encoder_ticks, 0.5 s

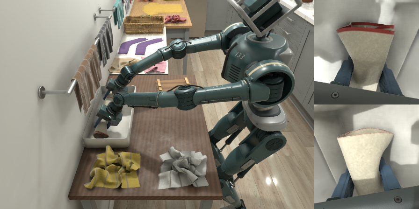R joints 83 2 -112 28 -96 42 -52, 748 -113 32, 59 -1 -81, -81 0 -59, 39. L joints 81 2 -106 26 -100 43 -55, 751 120 33, 59 1 -81, 81 -1 59, 38. Torso joints 356. Base. Camera 457 972 819, 1 -80 -61, -100 0 -2
2988,2066,768,2369,959,2527,1460,39,2971,2068,838,2347,907,2543,1428,38,356,0,0,2048

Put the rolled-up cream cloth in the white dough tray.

2974,2048,759,2324,936,2476,1468,33,2956,2042,835,2287,893,2492,1419,32,356,0,0,2048
